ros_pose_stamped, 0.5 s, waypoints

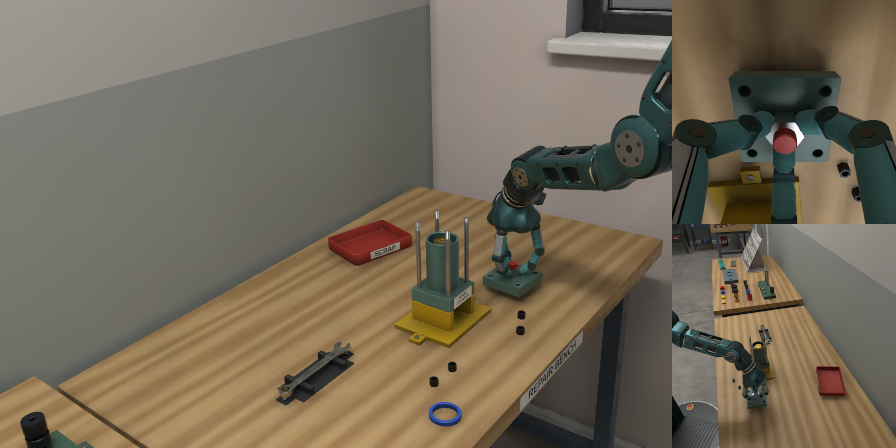R 530 43 47, 0 0 -100, -100 9 1, 19, tips 0 -17 151, 16 9 151, -15 8 151. Base. Camera -562 748 729, 87 -28 -41, -33 -94 -7
pose: {position: {x: 0.5304, y: 0.0425, z: 0.0474}, orientation: {x: 0.676, y: -0.737, z: -0.003, w: 0.001}}
gripper: {position: 0.0187}
thumb: {thumb_x: 0.0000, thumb_y: -0.0173, thumb_z: 0.1512}
index: {index_x: 0.0162, index_y: 0.0093, index_z: 0.1512}
middle: {middle_x: -0.0147, middle_y: 0.0085, middle_z: 0.1512}
base: {forward: 0.0000, left: 0.0000, turn_left: 0.000}

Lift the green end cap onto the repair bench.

pose: {position: {x: 0.5307, y: 0.0437, z: 0.0405}, orientation: {x: 0.677, y: -0.736, z: 0.000, w: -0.002}}
gripper: {position: 0.0353}
thumb: {thumb_x: 0.0000, thumb_y: 0.0180, thumb_z: 0.1254}
index: {index_x: -0.0257, index_y: -0.0150, index_z: 0.1112}
middle: {middle_x: 0.0269, middle_y: -0.0153, middle_z: 0.1105}
base: {forward: 0.0001, left: 0.0000, turn_left: 0.000}
